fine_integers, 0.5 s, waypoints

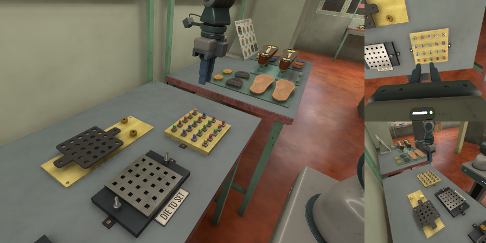R 503 -161 220, 0 0 -100, 6 -100 0, 22. Base. Camera 208 360 448, 48 -69 -55, -78 -62 9
50301,-16086,21992,-31365,-888,59,2236,0,0,0

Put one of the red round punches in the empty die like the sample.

56643,-14469,7933,-31349,-1529,16,2236,-10,0,-3
